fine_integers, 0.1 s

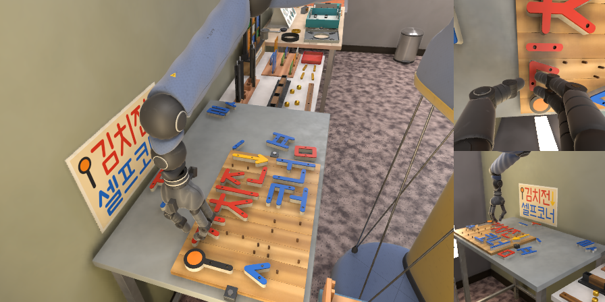R 814 149 59, -8 1 -100, -93 36 8, 17, tips 0 -21 176, 15 19 178, -15 19 178. Base. Camera 685 655 724, 4 -78 -62, -100 0 -5
81421,14934,5937,17400,-25454,-817,1720,0,-2052,17578,1517,1914,17805,-1517,1922,17761,0,0,0

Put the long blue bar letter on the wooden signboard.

83329,11774,7050,17470,-25441,-788,1912,0,-2148,17676,1517,1996,17801,-1517,1930,17755,-1,5,4
